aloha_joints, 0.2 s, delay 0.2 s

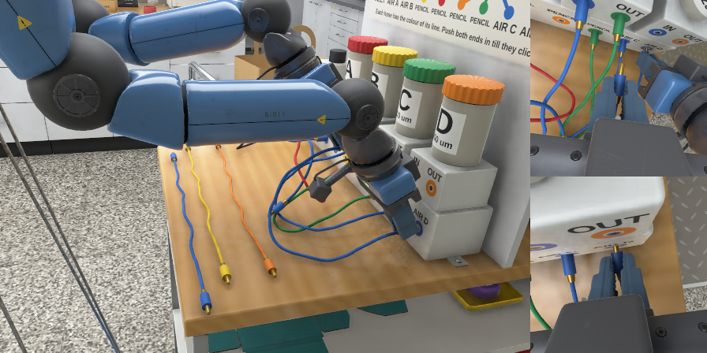R joints -1 19 70 -1 -58 1, 660 -206 49, 51 0 -86, 0 -100 0, 11. L joints -32 19 85 -1 -66 38, 594 -103 151, 53 -31 -79, 0 -93 37, 11. Torso joints 831. Base. Camera 287 -693 415, 26 85 -46, 96 -27 5
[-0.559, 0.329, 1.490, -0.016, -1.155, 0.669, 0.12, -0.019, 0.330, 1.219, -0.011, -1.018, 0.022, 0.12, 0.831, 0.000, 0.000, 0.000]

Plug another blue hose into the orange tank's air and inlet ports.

[-0.557, 0.334, 1.479, -0.014, -1.151, 0.667, 0.00, -0.017, 0.372, 1.160, -0.010, -0.979, 0.020, 0.00, 0.831, 0.000, 0.000, 0.000]
